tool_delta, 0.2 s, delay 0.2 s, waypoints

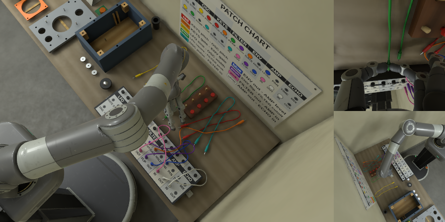R -42 1144 399, -20 91 -36, 66 -15 -74, 3, tips 0 -16 158, 30 105 171, 0 10 161, -30 108 171. Base. Camera 1184, -2 95 32, 100 2 0

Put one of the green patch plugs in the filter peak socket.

R500500499501500501497t500505496i500491504m500489494r500502499 B500500500
